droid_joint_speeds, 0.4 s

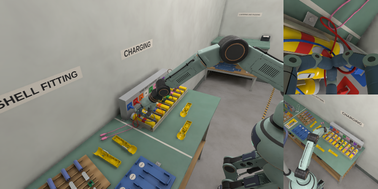R joints -14 48 77 -21 14 38, 701 164 77, 55 7 -83, 83 -13 54, 0, tips 0 -5 131, 9 5 133, -7 6 132. Torso joints 268. Base. Camera 338 801 679, 40 -74 -53, -89 -45 -4

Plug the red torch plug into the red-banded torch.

[0.00, -0.06, 0.03, 0.03, 0.03, -0.03, 1.00, 0.000, 0.000, 0.000, 0.000, 0.000, 0.000, 0.000, 0.000, 0.000, 0.001, 0.000, 0.000, 0.000]
